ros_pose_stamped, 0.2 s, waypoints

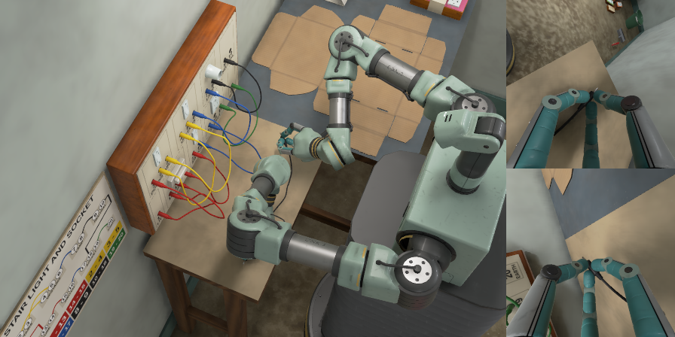R 484 -180 63, 72 -29 -63, -29 70 -65, 7, tips 0 -13 147, 11 4 144, -10 3 144. L 445 171 33, -2 72 -70, -2 70 72, 7, tips 0 14 147, 11 -4 144, -9 -4 143. Base. Camera 155 766 1660, 20 -45 -87, -91 -41 0
right_pose: {position: {x: 0.4841, y: -0.1804, z: 0.0634}, orientation: {x: -0.275, y: 0.860, z: -0.274, w: 0.332}}
right_gripper: {position: 0.0070}
right_thumb: {thumb_x: 0.0000, thumb_y: -0.0127, thumb_z: 0.1467}
right_index: {index_x: 0.0110, index_y: 0.0036, index_z: 0.1440}
right_middle: {middle_x: -0.0098, middle_y: 0.0030, middle_z: 0.1436}
left_pose: {position: {x: 0.4449, y: 0.1714, z: 0.0325}, orientation: {x: 0.015, y: -0.921, z: -0.390, w: 0.007}}
left_gripper: {position: 0.0073}
left_thumb: {thumb_x: 0.0000, thumb_y: 0.0137, thumb_z: 0.1466}
left_index: {index_x: 0.0110, index_y: -0.0043, index_z: 0.1442}
left_middle: {middle_x: -0.0088, middle_y: -0.0036, middle_z: 0.1431}
base: {forward: 0.0000, left: 0.0000, turn_left: 0.000}

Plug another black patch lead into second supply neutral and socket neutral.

right_pose: {position: {x: 0.4840, y: -0.1803, z: 0.0634}, orientation: {x: -0.275, y: 0.860, z: -0.274, w: 0.332}}
right_gripper: {position: 0.0000}
right_thumb: {thumb_x: 0.0000, thumb_y: -0.0123, thumb_z: 0.1466}
right_index: {index_x: 0.0007, index_y: 0.0028, index_z: 0.1387}
right_middle: {middle_x: 0.0002, middle_y: 0.0024, middle_z: 0.1384}
left_pose: {position: {x: 0.4451, y: 0.1715, z: 0.0575}, orientation: {x: 0.016, y: -0.921, z: -0.390, w: 0.007}}
left_gripper: {position: 0.0000}
left_thumb: {thumb_x: 0.0000, thumb_y: 0.0136, thumb_z: 0.1466}
left_index: {index_x: 0.0036, index_y: -0.0044, index_z: 0.1409}
left_middle: {middle_x: -0.0012, middle_y: -0.0033, middle_z: 0.1395}
